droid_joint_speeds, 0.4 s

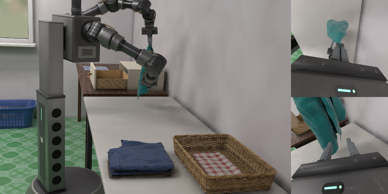R joints 59 48 -105 107 17 -14 -117, 562 -135 176, 63 69 -35, 74 -67 0, 45. L joints 123 -18 -121 54 -72 43 35, 594 -54 449, 12 0 -99, 79 -60 10, 2. Torso joints 812. Base. Camera -822 -2004 666, 57 79 -24, 82 -57 6

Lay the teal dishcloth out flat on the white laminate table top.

[0.01, -0.15, 0.03, -0.16, -0.04, 0.01, 0.05, 0.66, 0.00, 0.00, 0.00, 0.00, 0.00, 0.00, 0.00, 0.97, 0.000, 0.000, 0.000, 0.000]
